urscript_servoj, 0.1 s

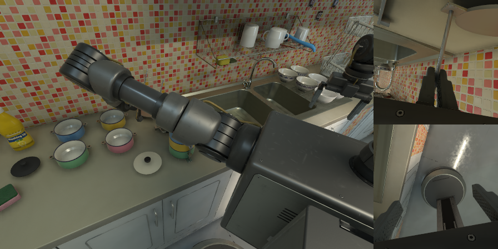R joints 151 -6 -134 99 -27 53 -158, 456 -7 322, 0 0 -100, 0 -100 0, 110. L joints 33 111 -89 103 23 8 -92, 379 688 106, 84 -3 -55, 8 99 6, 5. Torso joints 724. Base. Camera -256 186 678, 67 34 -66, 51 -86 7
servoj([2.6440, -0.1122, -2.3463, 1.7303, -0.4668, 0.9243, -2.7610]) # right
rq_move(0) # right
servoj([0.5707, 1.9349, -1.5473, 1.8048, 0.4057, 0.1473, -1.6086]) # left
rq_move(242) # left
set_torso([0.724])
set_base([0.000, 0.000, 0.0000])

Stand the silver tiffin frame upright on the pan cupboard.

servoj([2.6440, -0.1123, -2.3468, 1.7307, -0.4669, 0.9235, -2.7613]) # right
servoj([0.6443, 1.8822, -1.7984, 1.7550, 0.7300, 0.1617, -1.5934]) # left
rq_move(255) # left
set_base([0.000, 0.000, 0.0001])
